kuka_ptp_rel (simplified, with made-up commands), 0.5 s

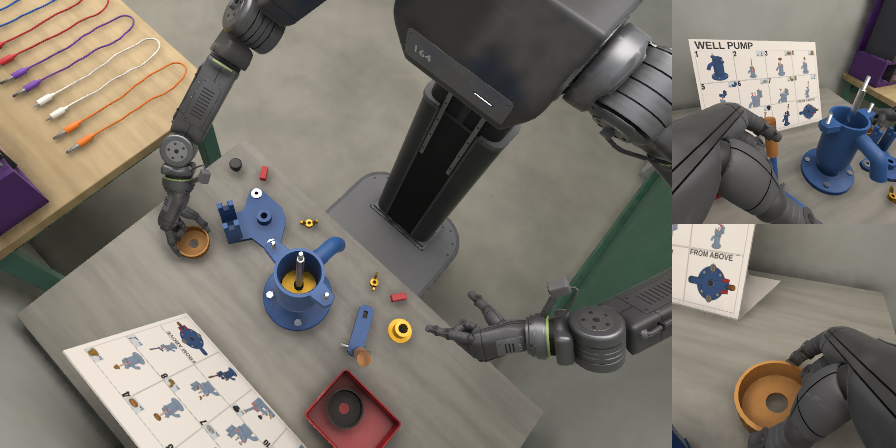R joints 22 38 -46 56 116 -25 -30, 522 -254 21, 0 60 -80, 100 -1 0, 43, tips 13 2 105, 13 80 106, 5 37 54, -8 34 49, -18 34 44. L joints -41 59 18 126 101 -40 5, 340 235 266, -14 -73 -67, -98 19 0, 57, tips 13 8 104, 13 -86 105, 6 -37 62, -8 -34 55, -17 -33 50. Torso joints 815. Base. Camera 616 144 962, -34 -20 -92, -68 73 9

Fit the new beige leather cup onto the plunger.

R: PTP_REL {A1 3.40, A2 12.49, A3 -9.73, A4 17.87, A5 -3.00, A6 7.33, A7 16.69}
R: GRIP(28.0)
L: PTP_REL {A1 0.02, A2 -0.04, A3 -0.07, A4 -0.05, A5 0.01, A6 0.01, A7 -0.10}
L: GRIP(56.4)
